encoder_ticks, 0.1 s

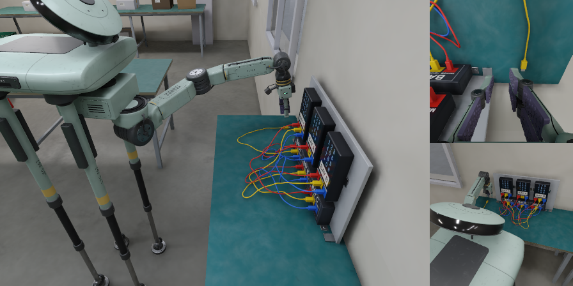R joints -65 99 81 59 -93 -91 -4, 803 376 138, 20 3 -98, -15 99 0, 26. Torso joints 620. Base. Camera 673 -767 777, -15 79 -59, 99 17 -2
1307,3177,2972,2724,989,1016,2003,26,620,0,0,2048

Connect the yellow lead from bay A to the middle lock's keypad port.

1324,3144,2999,2631,1005,1056,2092,26,618,0,0,2048
